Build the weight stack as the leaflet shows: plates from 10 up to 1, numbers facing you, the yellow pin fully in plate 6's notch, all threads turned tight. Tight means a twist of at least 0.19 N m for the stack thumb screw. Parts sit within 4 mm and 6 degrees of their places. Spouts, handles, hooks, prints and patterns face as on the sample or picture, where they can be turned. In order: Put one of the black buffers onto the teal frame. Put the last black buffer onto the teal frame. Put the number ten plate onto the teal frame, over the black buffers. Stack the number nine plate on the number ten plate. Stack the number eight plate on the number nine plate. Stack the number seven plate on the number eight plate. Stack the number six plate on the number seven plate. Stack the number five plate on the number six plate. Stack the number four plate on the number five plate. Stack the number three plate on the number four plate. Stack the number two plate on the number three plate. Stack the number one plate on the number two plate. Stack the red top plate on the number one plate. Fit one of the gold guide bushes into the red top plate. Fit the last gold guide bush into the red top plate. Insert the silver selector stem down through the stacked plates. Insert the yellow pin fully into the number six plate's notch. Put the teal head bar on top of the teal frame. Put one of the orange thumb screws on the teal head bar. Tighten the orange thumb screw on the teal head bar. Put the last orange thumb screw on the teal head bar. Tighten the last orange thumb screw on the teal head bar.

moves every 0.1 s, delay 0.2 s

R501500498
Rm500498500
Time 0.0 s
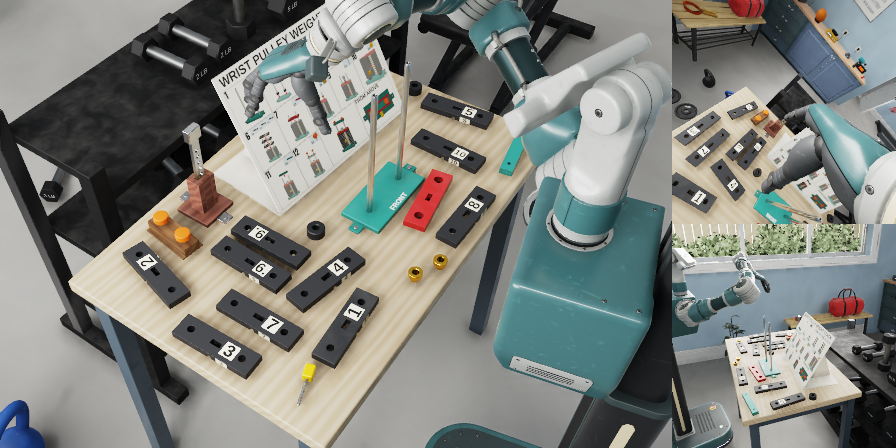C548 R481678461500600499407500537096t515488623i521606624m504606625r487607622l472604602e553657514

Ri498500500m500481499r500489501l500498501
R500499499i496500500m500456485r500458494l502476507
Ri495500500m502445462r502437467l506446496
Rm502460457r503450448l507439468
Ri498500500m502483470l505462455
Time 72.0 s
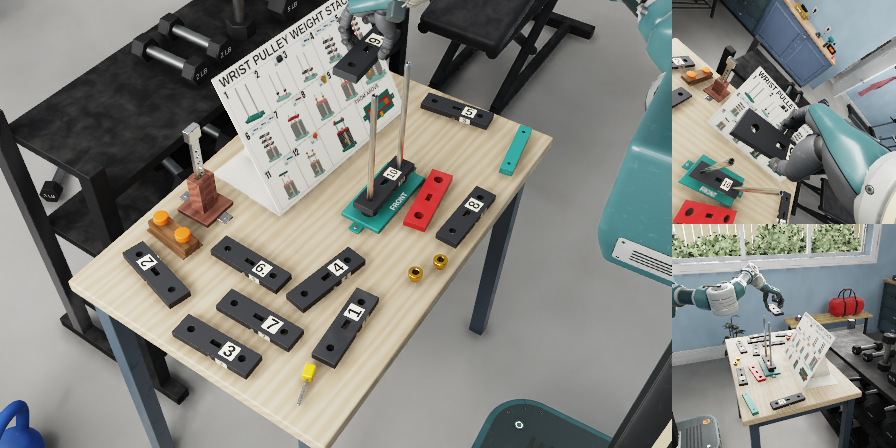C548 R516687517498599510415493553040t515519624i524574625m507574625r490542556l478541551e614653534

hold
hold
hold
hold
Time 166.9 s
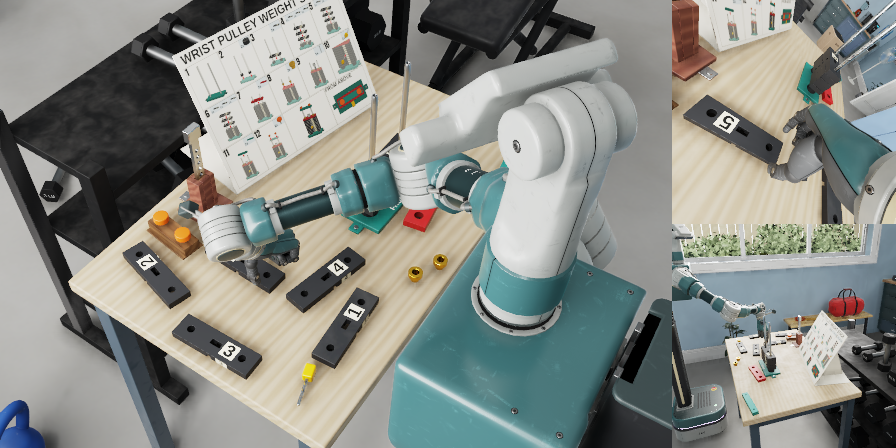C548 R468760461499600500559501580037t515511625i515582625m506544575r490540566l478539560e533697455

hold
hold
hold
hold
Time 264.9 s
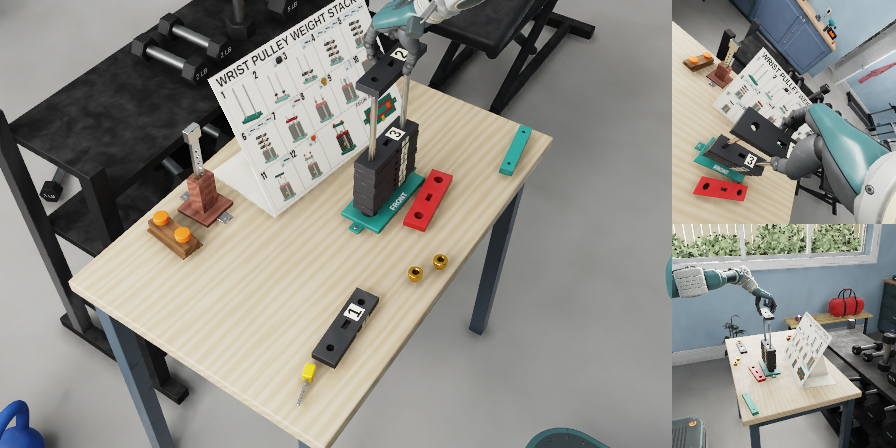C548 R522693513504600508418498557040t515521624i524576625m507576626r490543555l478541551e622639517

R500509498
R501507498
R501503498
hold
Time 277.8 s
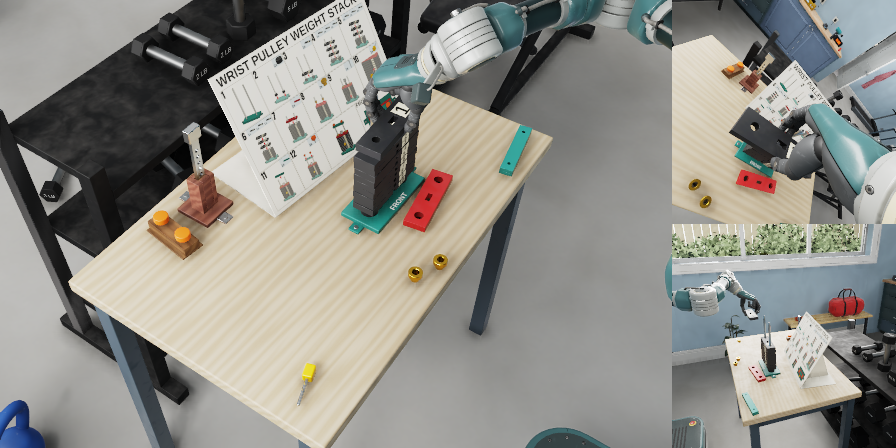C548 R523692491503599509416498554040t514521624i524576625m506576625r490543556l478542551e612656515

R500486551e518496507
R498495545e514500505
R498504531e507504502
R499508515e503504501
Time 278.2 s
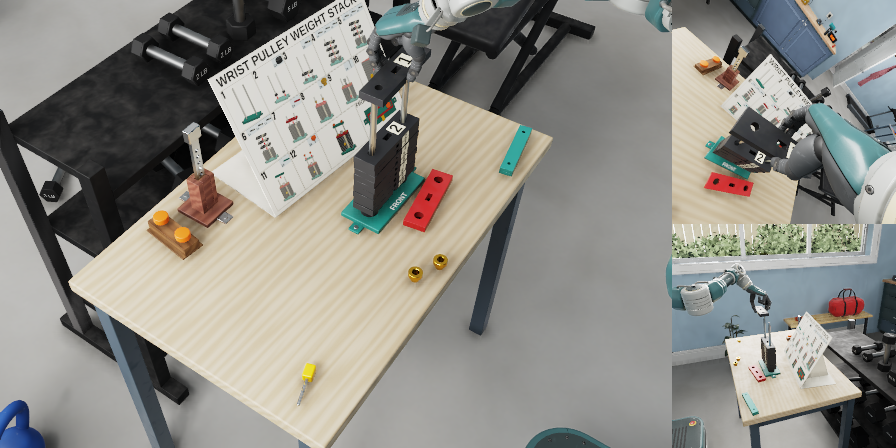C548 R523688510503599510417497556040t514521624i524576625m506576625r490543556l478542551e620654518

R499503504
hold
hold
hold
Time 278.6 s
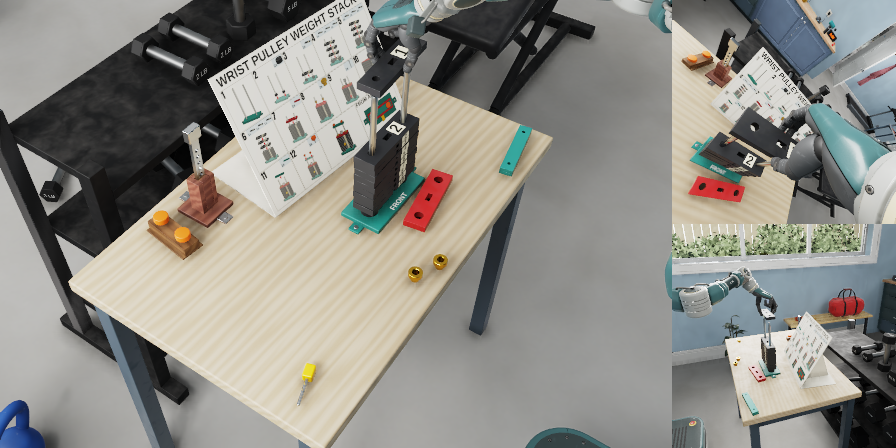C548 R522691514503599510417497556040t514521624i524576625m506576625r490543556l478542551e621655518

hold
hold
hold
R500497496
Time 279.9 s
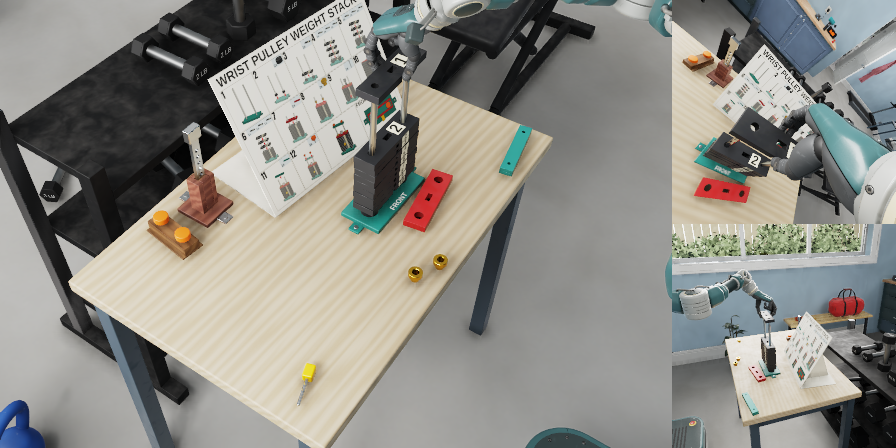C548 R522696514502600507418498558040t514521624i524576625m506576625r490543556l478542551e622657518

R500503498
hold
hold
hold
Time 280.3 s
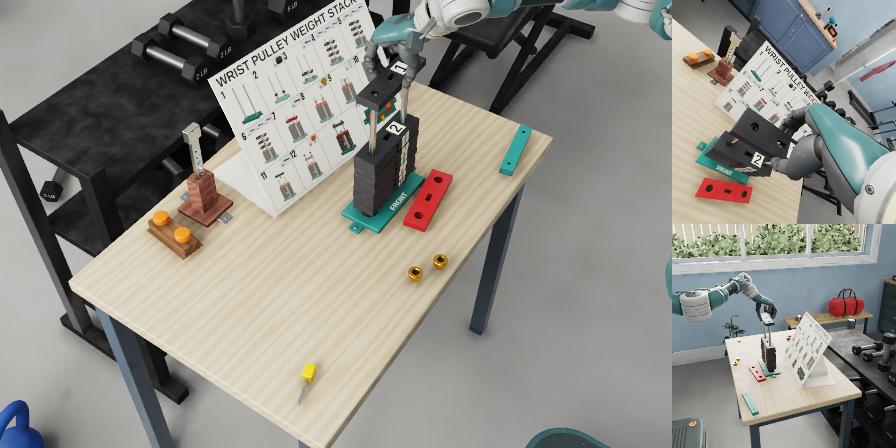C548 R522699514502600507418498558040t514521624i524576625m506576625r490543556l478542551e622659518

R500507498
R500519498t505534489m500483495
R500529498501500499500
R500531498
R500535498e499514498
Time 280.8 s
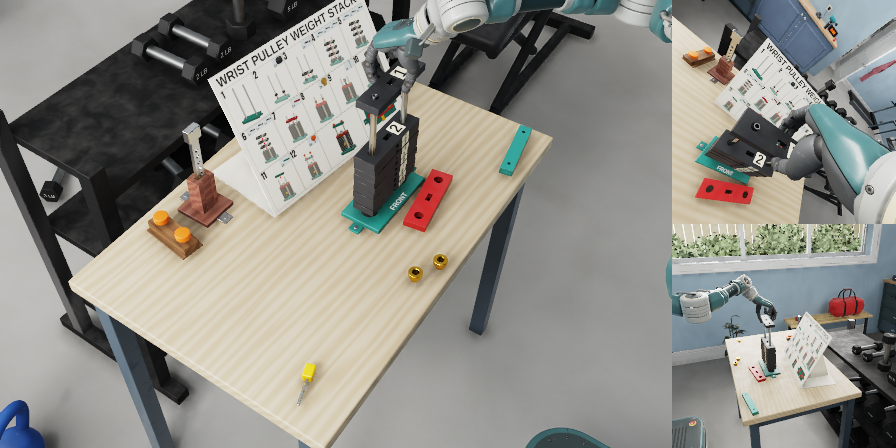C548 R522706514503600508418498558040t514521624i524576625m507576625r490543556l478542551e622662518

R500537498e500514498
R500534498e499515497
R500528497e499513497
R501520497
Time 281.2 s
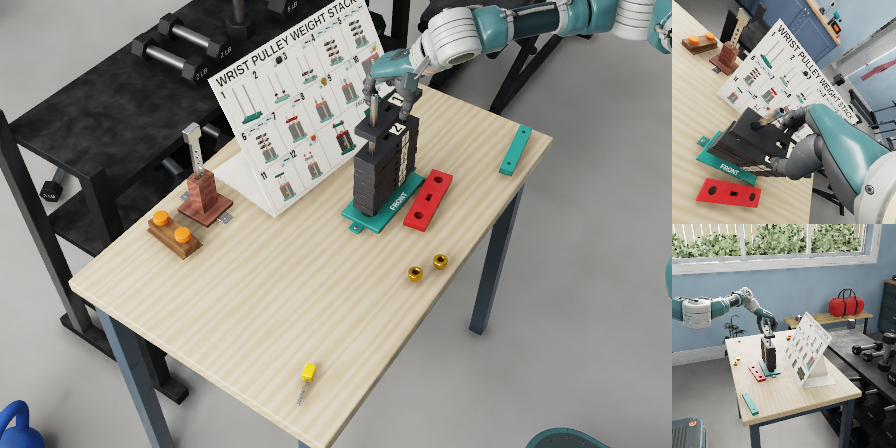C548 R522720514503600508418498558040t515521625i524576625m507576625r490543556l478542551e622668517

R501515497
R500508498
hold
R500496498501500500500
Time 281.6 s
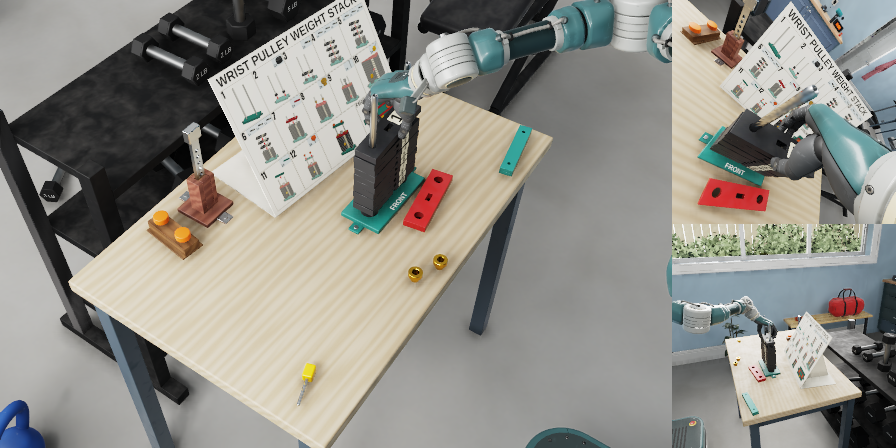C548 R522729514503600508418498558040t514521625i524575625m507576625r490543556l478542551e622672516

hold
hold
R500499498t504527492i498486497m499487496
Rt501509498i499495499m500496499
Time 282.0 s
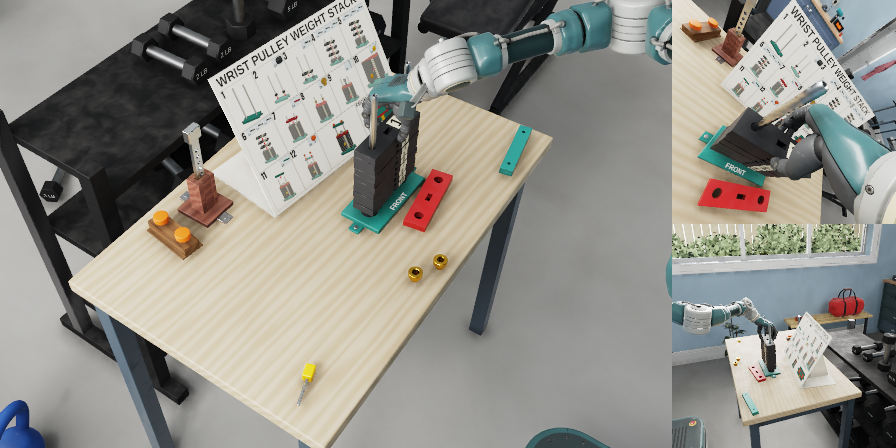C548 R522729514503600509418498557040t514521625i524575625m507576625r490543556l478542551e622672516

R501498498t500499500i500501500m500501500
Rt500499500i500501500m500501500
Rt500499500i500502500m500502500
Rt500498500i500502500m500502500
Rt500494500i500505500m500505500r500499501l500499501
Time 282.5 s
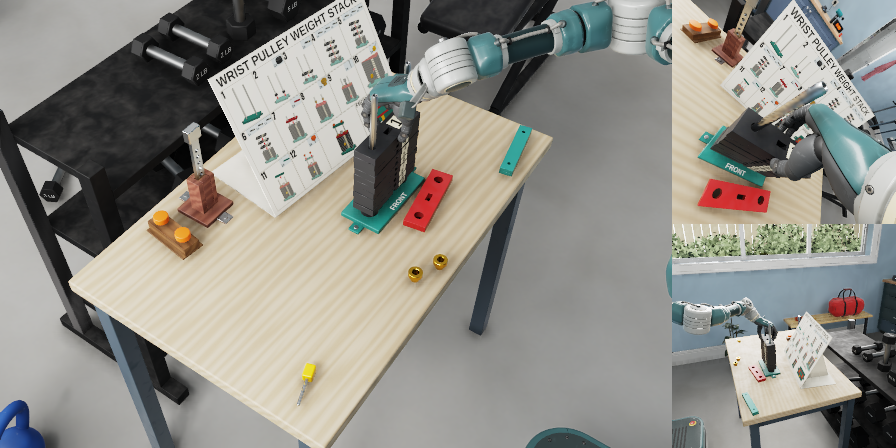C548 R522729513503600509418497557044t514518625i524578626m506578626r490543556l478542551e622672516

Rt501491500i500507500m500507500r500499502
Rt501494500i500504500m500504500r500498506l501498505
Ri499500500m500500499r500499504l501499504
Ri500498500m500498500r500499506
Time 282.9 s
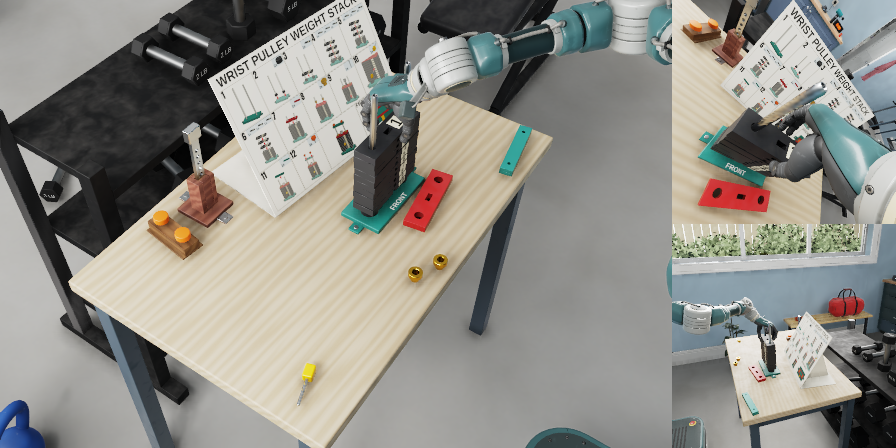C548 R522729514503600509418497557057t515512625i524584626m507584626r490542557l478541552e622672516

Rt500501500r500499505l500500502
hold
Rr500500502l500500502
Rr500500501
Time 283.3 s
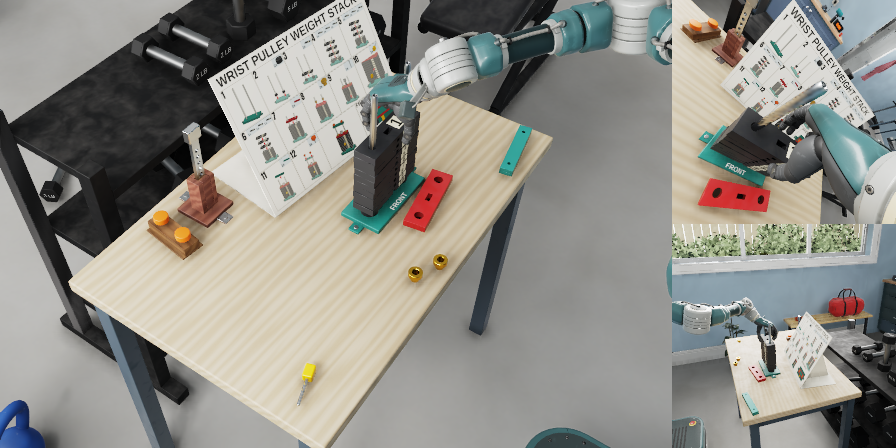C548 R522729514503600509418497557057t515511625i524582626m507583625r490540564l478540556e622672516

Rl501500502
R500497499
R500486499
R500471499l500500501
R500457498
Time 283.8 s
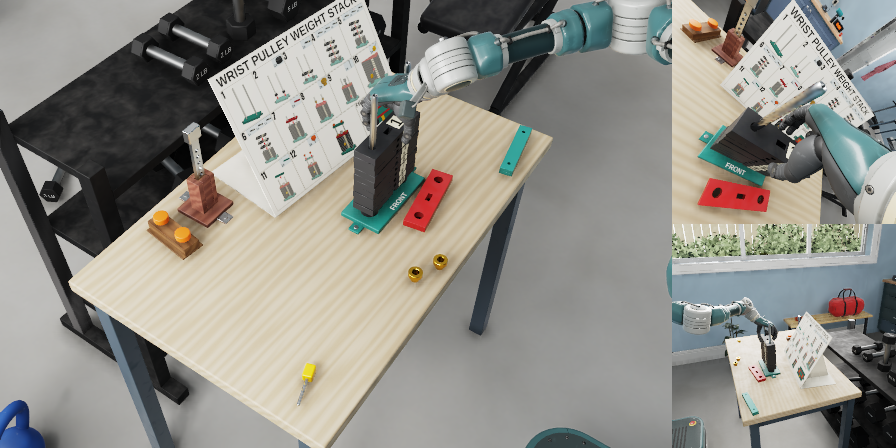C548 R522727514503600509418498558056t515511625i524582626m507583625r490540566l479539559e622671516

R501449497e500477504
R506448495499498500500e506477505
R513456491498497501500e511481505
R526481482498495501500e523493506
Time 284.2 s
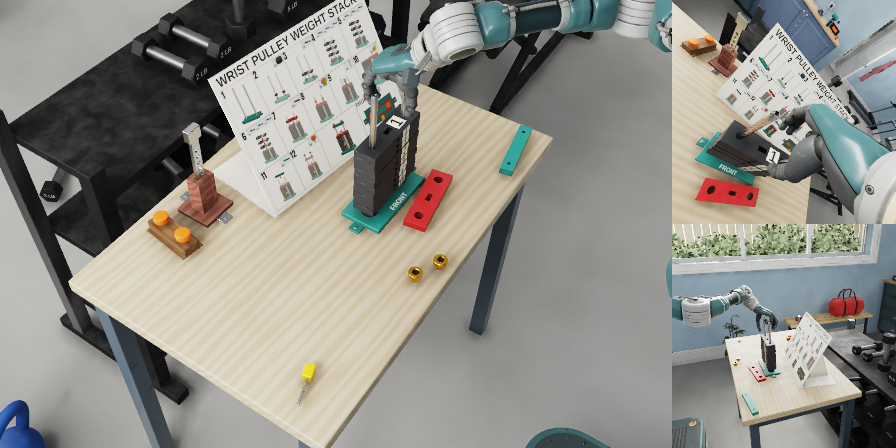C548 R523708513503600508418497557056t515511625i524582626m507583625r490540566l478539559e623663518

R536507473498494502500e533505506
R538527470497494501500e533513504
R532537471497495501500e528514502
R523545475498496501500
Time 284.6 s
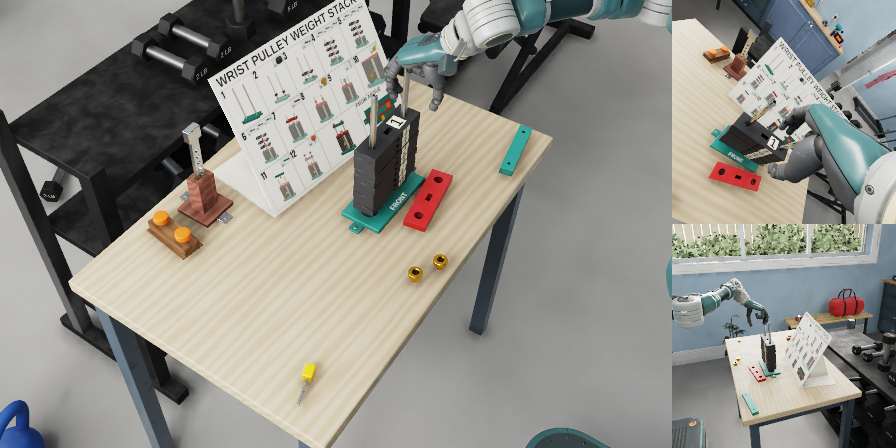C548 R536708504500600505414497550056t515511625i524582626m507583625r490540566l478539559e635663520

R516551480498496501500
R508555487498497501500
R501556493498497500500
R494555499499498500500
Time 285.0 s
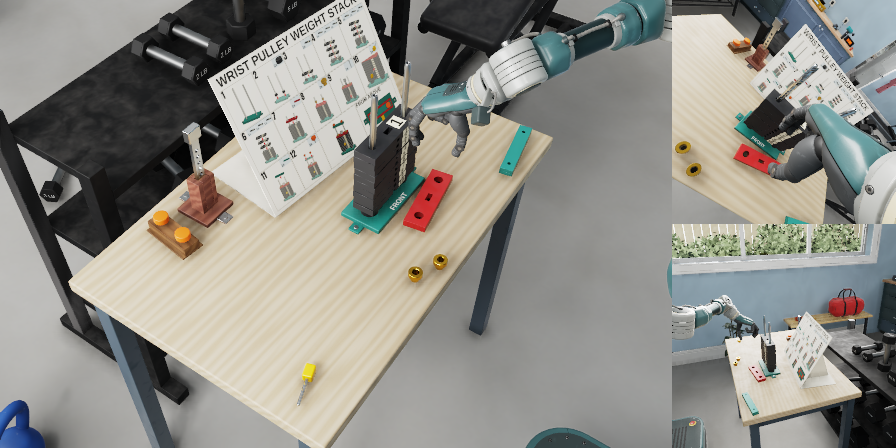C548 R543728496498600502411497546056t515511625i524582626m507583625r490540566l478539559e641672520

R490553503500498501500e490521493
R489546504
R490535504
R495519502500500500500
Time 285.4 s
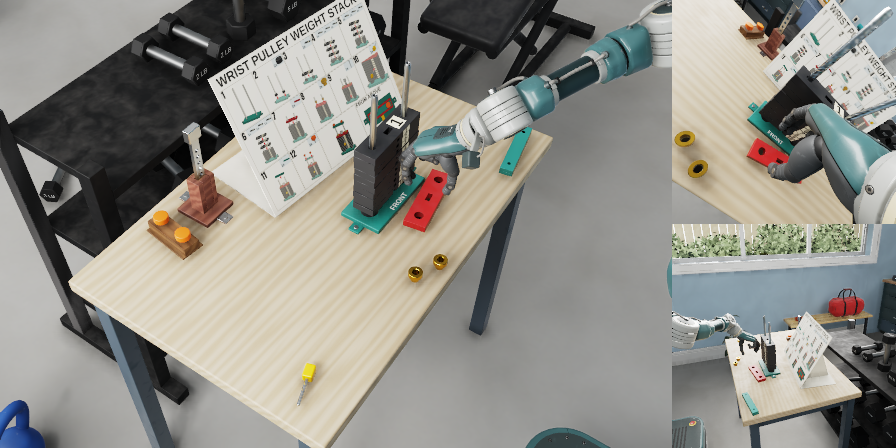C548 R539750497498600501410497543056t515511625i524582626m507583625r490540566l478539559e637681517

R498506500
hold
hold
hold
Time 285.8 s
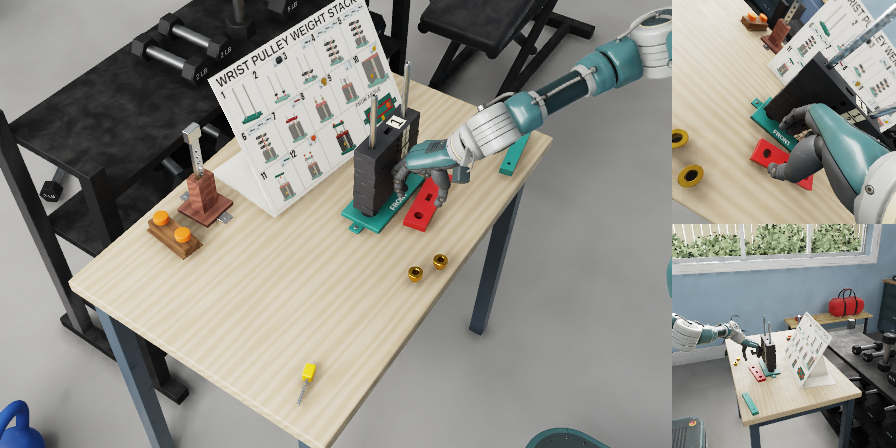C548 R538756498498600501410497543056t515511625i524582626m507583625r490540566l478539559e636683516

hold
hold
R500498499
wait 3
R500513499
R500526499
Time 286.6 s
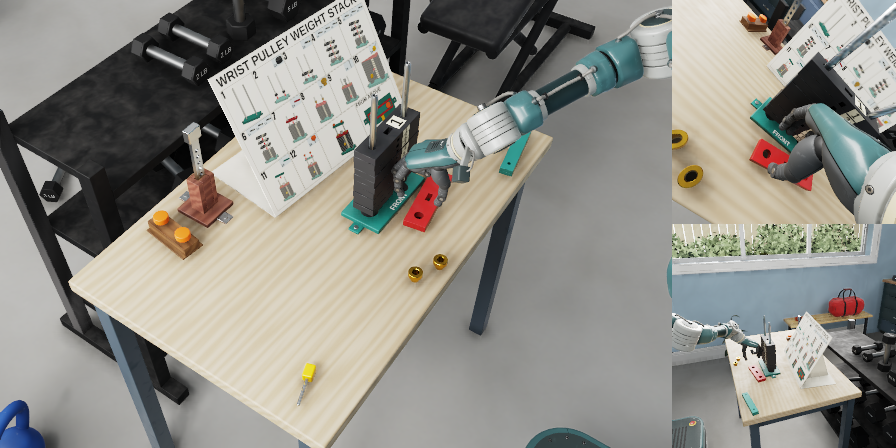C548 R538755498498600501410497543056t515511625i524582626m507583625r490540566l478539559e636683516

R500531499
R500526499
R501521499
R500517498e497506497
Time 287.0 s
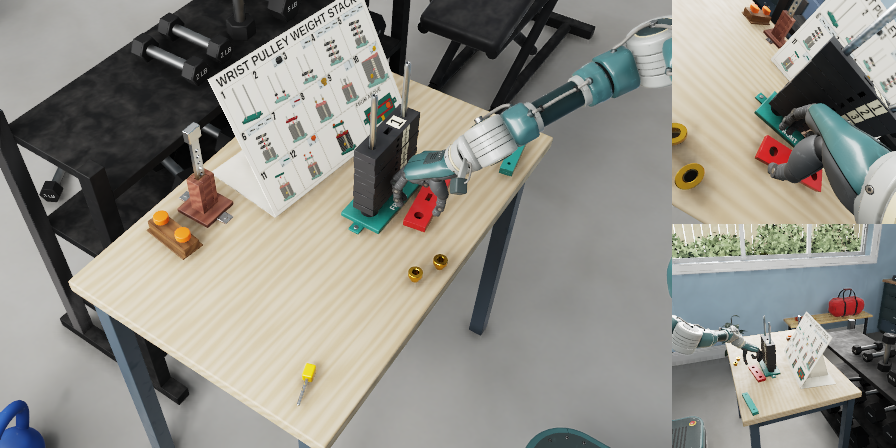C548 R537765498498600501410498543056t515511625i524582626m507583625r490540566l478539559e635689513

R500510499
hold
hold
Rt500502500i500497500m500498500
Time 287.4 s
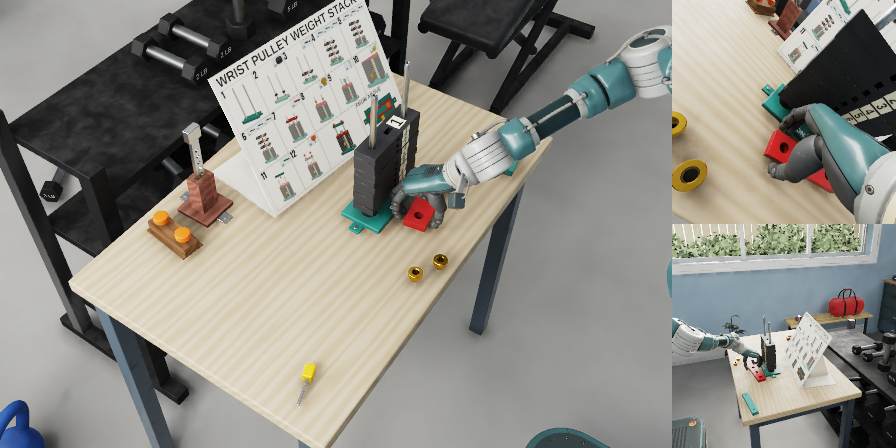C548 R537771498497600501410497543055t515511625i524582626m507580625r490540566l478539559e634691512

Rt500504500i500495500m500495500
Rt500504500i500495500
Rt500504500i500495500m500495500
Rt500504500i500494500m500495500
Rt500504500i500494500m500499500
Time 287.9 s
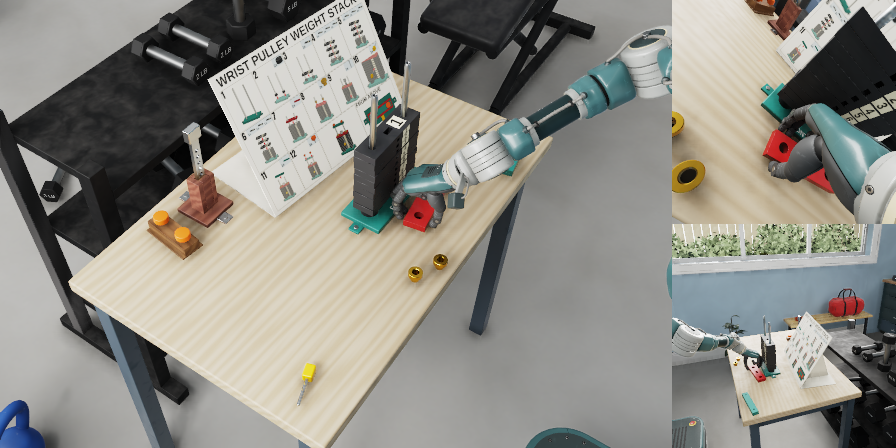C548 R537771498498600501410497543047t515515625i524577626m507576625r490540566l478539559e634691512

Rt500501500i500499500
Rt501514498i499495499m499494499r500500499l501500499
Rt502527494i498488497m499488496r500500497l501500497
Rt503535489i498483495m499483494
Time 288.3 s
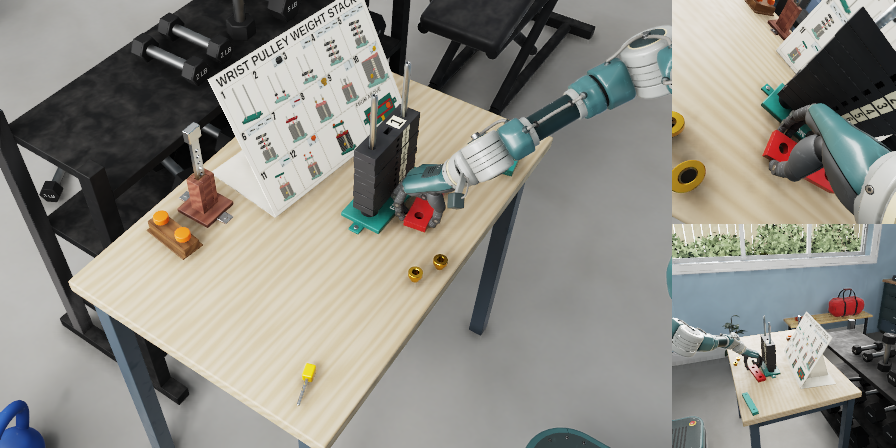C548 R537771498498600501410497543043t515516625i524574626m506574625r490540566l479539559e634691512

Rr500500497l501500497
Rt503535489i498482495m500482494r500500497
Rl500500498
Rr500500497l500500498
hold
